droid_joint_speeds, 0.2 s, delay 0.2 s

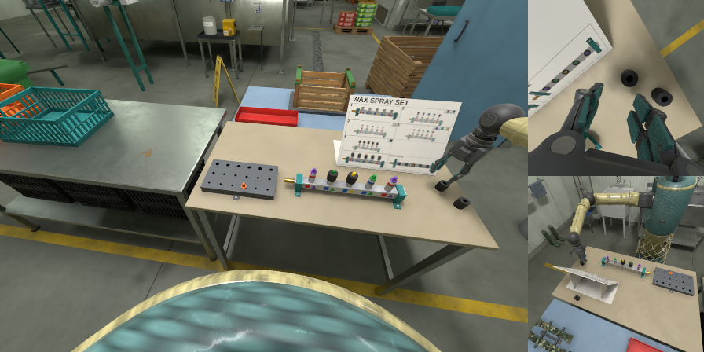R joints 107 70 66 89 97 81 -109, 739 -592 67, 0 1 -100, -81 -59 -1, 52. Torso joints 641. Base. Camera 128 10 618, 66 10 -74, 15 -99 0

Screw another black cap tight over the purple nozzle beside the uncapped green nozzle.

[-0.05, -0.01, -0.03, -0.12, 0.02, -0.07, -1.33, 0.54, 0.000, 0.000, 0.000, 0.00]
